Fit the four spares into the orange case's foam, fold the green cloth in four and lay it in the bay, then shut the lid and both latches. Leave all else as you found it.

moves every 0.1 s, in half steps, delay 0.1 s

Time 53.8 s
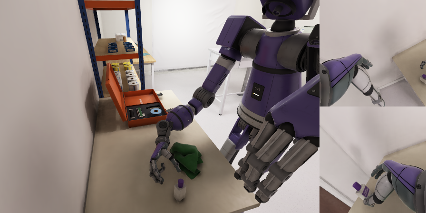C530 R509633351553531421417500444066t515506624i524587626m506587625r490540566e559599446 L542547291500600500593500538096t515512623i521394624m504394625r487393622e620548292

Rt500492501i499508501m500506501r500498513
Rt500486500i498515500m499512501r498512541
Rt500485498i498514499m498516500r497544553
Rt500490498i498509498m498513499r497561540
Rr500549514
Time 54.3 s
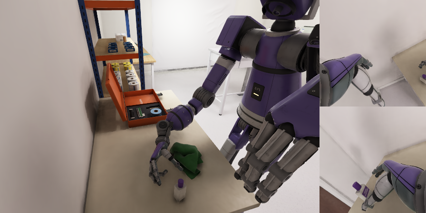C530 R509633351553531421417500444093t515493625i522602625m505599626r488552608e559599446 L542547291500600500593500538096t515512623i521394624m504394625r487393622e620548292

Rr500528499
Rr500513498
R502502499t500502501i500497501m500497500r500500499
R514506488502502499500t500508501i500492501m500491500r500490500
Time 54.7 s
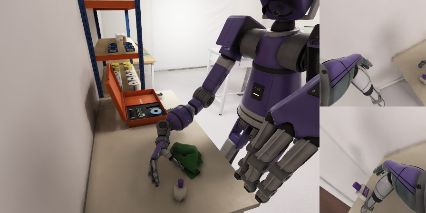C530 R509633351553531421417500444096t515488623i521605624m504606625r487605622e559599446 L542547291500600500593500538096t515512623i521394624m504394625r487393622e620548292

R527512474502504499500t500511501i500488501m500488500r500489500
R533514465t500513501m500488500r500489500
R528514463i500495498m500489500r500496500
R522512468i500495499m500495500r500496500
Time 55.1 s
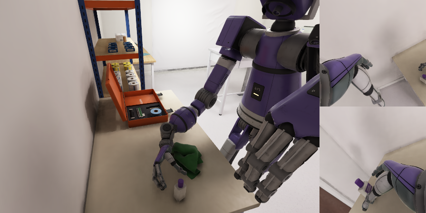C530 R513635347552531420416501446080t515499626i521592627m504594625r487593622e562600444 L542547291500600500593500538096t515512623i521394624m504394625r487393622e620548292

R515510476t500503498i500497499m500496500r500497500
R509506486t500499500i500498500m500498500
Rt501509500i500493500m500495500
Rt500501500i500498500m500499500
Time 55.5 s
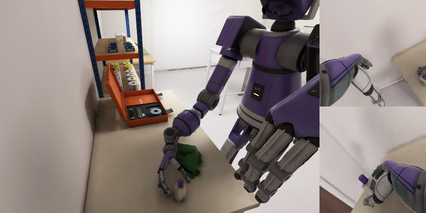C530 R516637341552531420416500446068t515505625i521588625m504588625r488589622e564600440 L542547291500600500593500538096t515512623i521394624m504394625r487393622e620548292

Rt500508500i500496500m500499500
Rt500497499i500503500m500502500
hold
hold
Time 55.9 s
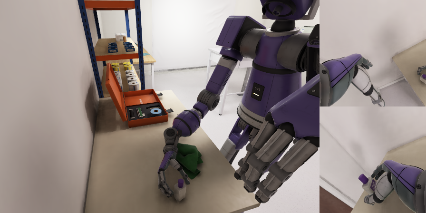C530 R517637341552531420416500446062t515509624i521585625m504586625r488588622e564600440 L542547291500600500593500538096t515512623i521394624m504394625r487393622e620548292

Rt500506500i500493500m500494500r500495500
Rt500513500i500488500m500488500r500489500
Rt500513500i500488500m500488500r500488500
Rt500511500i500488500m500488500r500488500
